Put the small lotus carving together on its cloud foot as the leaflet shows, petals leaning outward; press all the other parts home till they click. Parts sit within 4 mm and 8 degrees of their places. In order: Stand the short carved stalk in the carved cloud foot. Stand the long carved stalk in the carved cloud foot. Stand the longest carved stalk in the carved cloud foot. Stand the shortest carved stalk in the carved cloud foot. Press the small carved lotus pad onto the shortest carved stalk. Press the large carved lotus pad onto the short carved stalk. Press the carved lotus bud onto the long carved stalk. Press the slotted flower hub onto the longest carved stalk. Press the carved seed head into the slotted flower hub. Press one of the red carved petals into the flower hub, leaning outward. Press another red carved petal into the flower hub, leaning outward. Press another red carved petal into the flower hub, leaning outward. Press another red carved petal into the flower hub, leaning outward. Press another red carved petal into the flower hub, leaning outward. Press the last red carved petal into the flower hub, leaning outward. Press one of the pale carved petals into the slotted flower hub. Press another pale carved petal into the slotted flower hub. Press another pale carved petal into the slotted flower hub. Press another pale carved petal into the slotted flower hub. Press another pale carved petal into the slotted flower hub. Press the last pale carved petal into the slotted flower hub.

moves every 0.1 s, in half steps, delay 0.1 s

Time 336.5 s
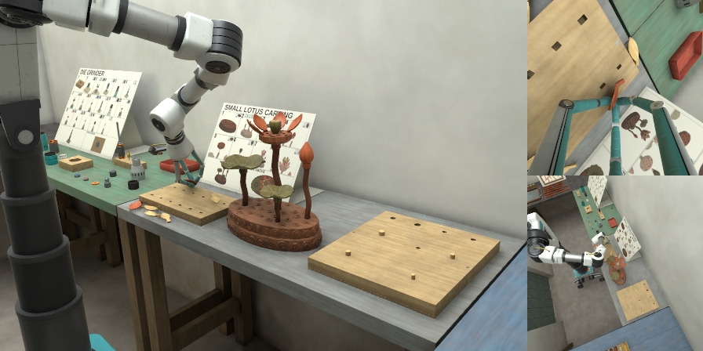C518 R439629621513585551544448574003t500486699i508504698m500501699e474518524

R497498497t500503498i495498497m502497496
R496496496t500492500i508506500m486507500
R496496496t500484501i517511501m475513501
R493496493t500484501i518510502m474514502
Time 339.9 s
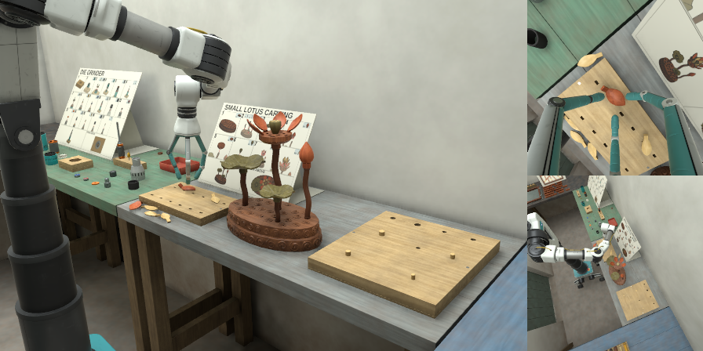C518 R435624618492600503593509463048t500470700i526515699m474515700e465525535

R493516504500522500500
R493522504500520500500
R494526503500516500500
R496526501
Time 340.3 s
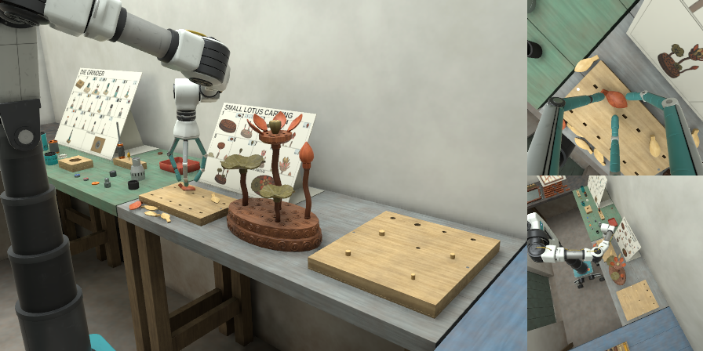C518 R434627619492600504588509453048t500470700i526515699m474515700e464526535

R497524500
R497518500501502499500
R497512500
hold
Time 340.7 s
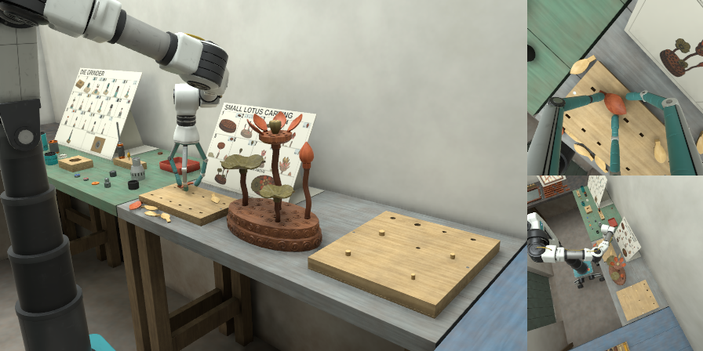C518 R434630619492600504586509451048t500470700i526515699m474515700e463528535

hold
R499500499500500500500
hold
hold
R497500500
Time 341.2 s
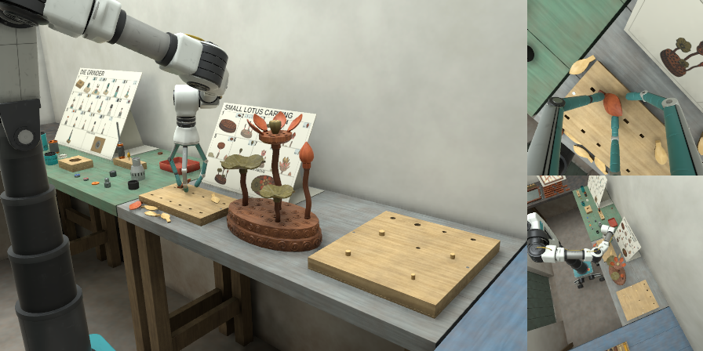C518 R434631619492600505586509450048t500470699i526515699m474515700e463529535

hold
R496502501
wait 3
Ri495497500m505497500
Ri497498501m503498501
Ri497498501m503498501
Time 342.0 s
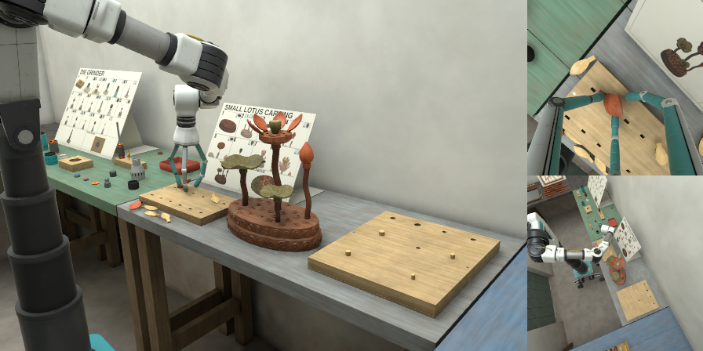C518 R434631619492600505586509450043t500470699i524514700m476514700e463529535

Ri497498501m503498501
Ri496498501m504498501
Ri496498501
Rt500499500i495497500m504499501
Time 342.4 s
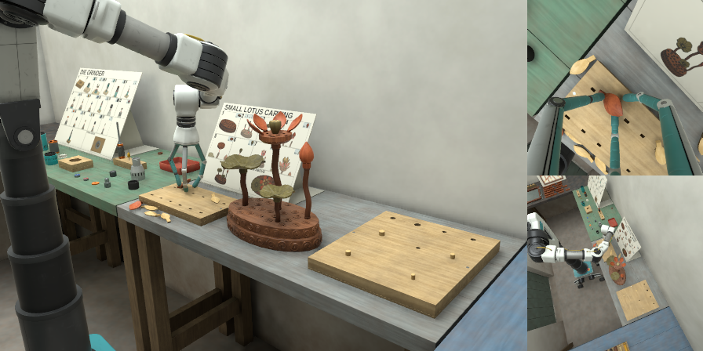C518 R434631619492600505586509450039t500470699i520512701m478512701e463529535

R499502501i495497500m504499501
Ri495497500
Ri494497499
Ri494497499
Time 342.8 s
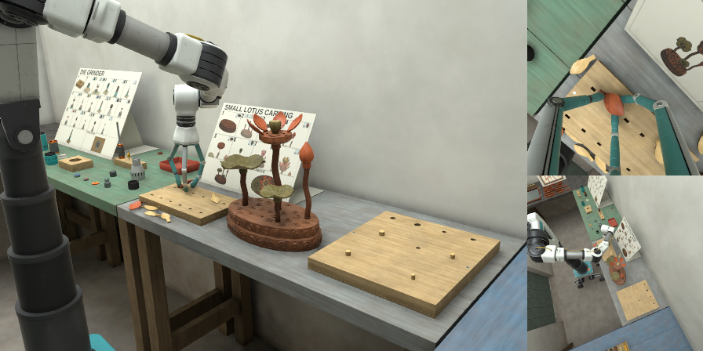C518 R434631619492600504586509450035t500469699i514508701m479512702e463528535

Ri494496499
Ri494497499
hold
Rm502500499
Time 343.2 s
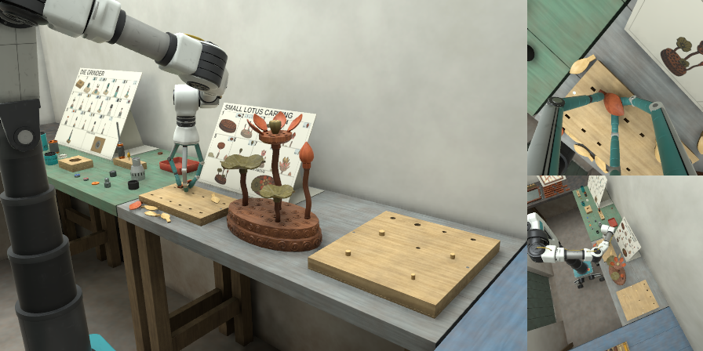C518 R434631619492600504586509450029t500469699i507504700m479512702e463528535

hold
hold
hold
hold
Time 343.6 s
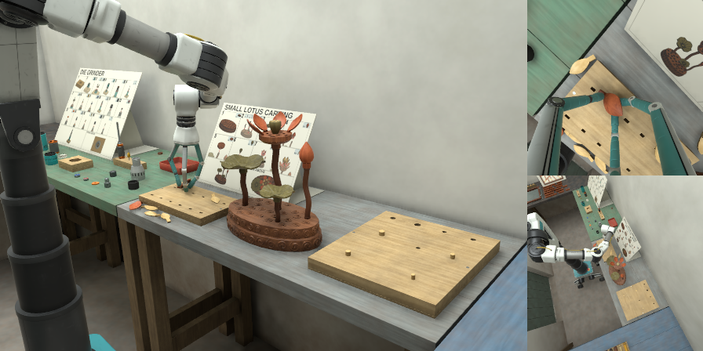C518 R434631619492600504586509450029t500469699i506504700m478512701e463529535

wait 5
Rm505498501
hold
hold
Rm503499500
hold
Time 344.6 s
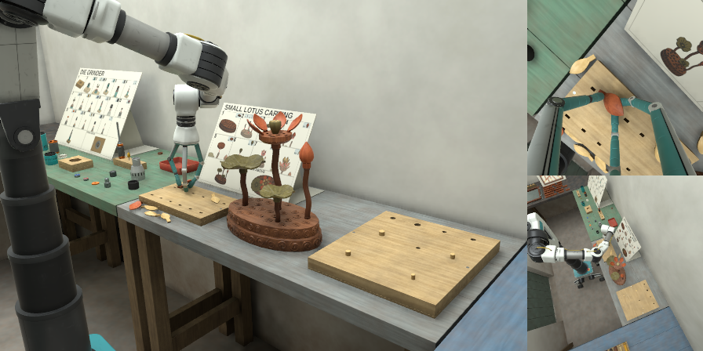C518 R434631619492600504586509450028t500469699i506504700m479512702e463528535

hold
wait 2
Rm502499500
hold
hold
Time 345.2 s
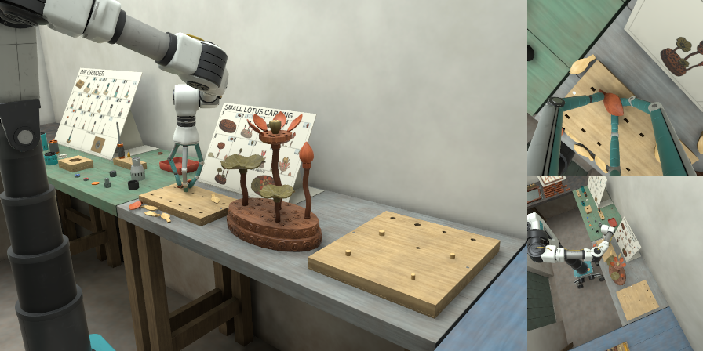C518 R434631619492600504586509450028t500469699i506504700m478512702e463528535

R497500503
R497498503
hold
Rm502499500
